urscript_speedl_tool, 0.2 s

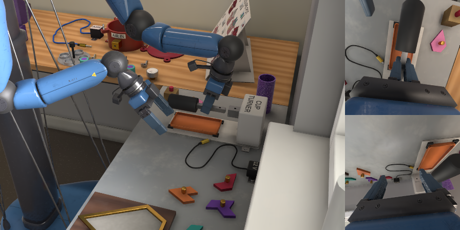R -24 722 1026, 63 77 -13, 20 0 98, 88. L 107 739 1119, -26 96 9, 31 0 95, 13. Base. Camera 820, 0 57 82, 100 0 0

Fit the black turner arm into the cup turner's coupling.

speedl(in_tool([0.000, 0.000, 0.000, 0.00, 0.00, 0.00]), a=5) # right
rq_move(16) # right
speedl(in_tool([-0.004, -0.001, -0.001, 0.00, 0.00, 0.00]), a=5) # left
rq_move(255) # left
set_base([0.000, 0.000, 0.00])
